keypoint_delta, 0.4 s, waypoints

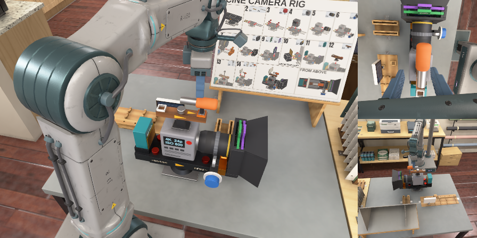R 48 427 550, 0 100 0, -11 0 -99, 48. Base. Camera 795, -2 71 71, 100 2 0

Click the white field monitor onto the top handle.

R477502557467499489534499509 B500500500
